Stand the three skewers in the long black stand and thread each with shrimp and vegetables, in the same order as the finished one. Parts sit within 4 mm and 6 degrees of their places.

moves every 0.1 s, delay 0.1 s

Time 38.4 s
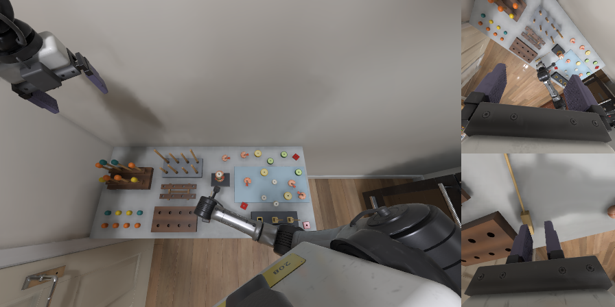C569 R474716257498599490598500482023e552657231 L418574313500600499587500550094e394540236 E470569

R490501502e490499511
R497500502
hold
hold
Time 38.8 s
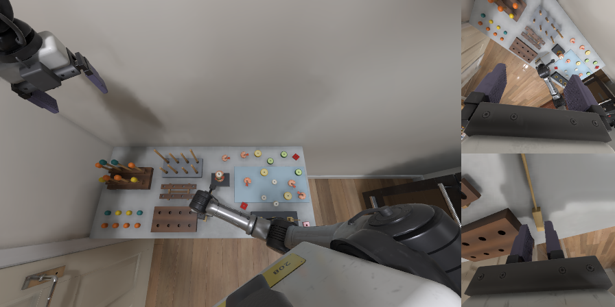C568 R468714260497599483598500481023e545655238 L416572315500600499586500550094e392538238 E470569

R501508499
R501516498
R501519499
R500518500
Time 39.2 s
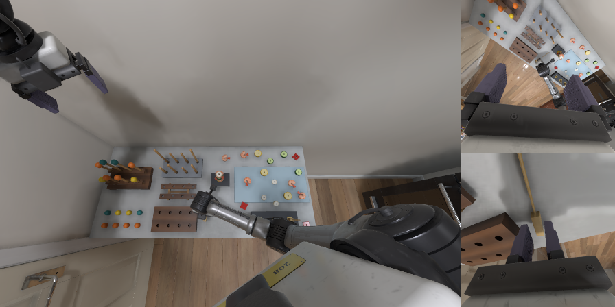C568 R469719260497599483598500481023e544655238 L416572315500600499586500550094e392538238 E470569

R500517500
R500514500
R500508500e500500506
hold
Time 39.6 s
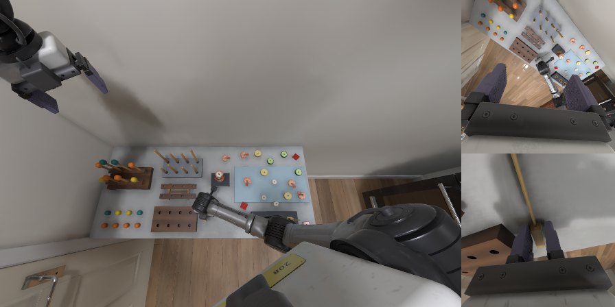C568 R469725260497599483598500481023e543654240 L416572315500600499586500550094e392538238 E470569

hold
R500500500499500500477
hold
hold
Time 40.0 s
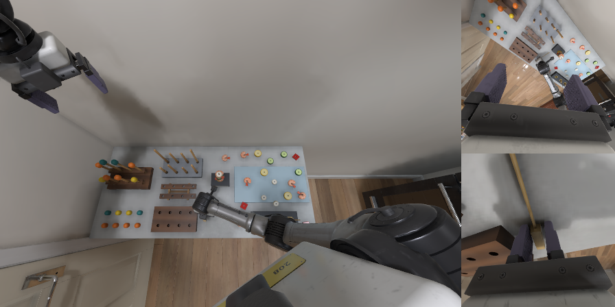C568 R469726260497598483598500481023e543654241 L416572315500600499586500550094e392538238 E470569

hold
hold
hold
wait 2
R502490500502500500500
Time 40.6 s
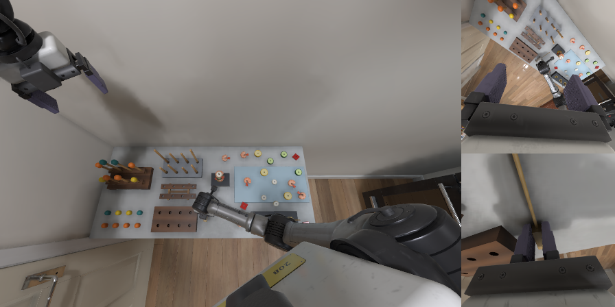C568 R469726260497598483598500481015e543654241 L416572315500600499586500550094e392538238 E470569

R506480500505500500500
R515479500510499498500
R523483500515498497500
R527487499517498496500
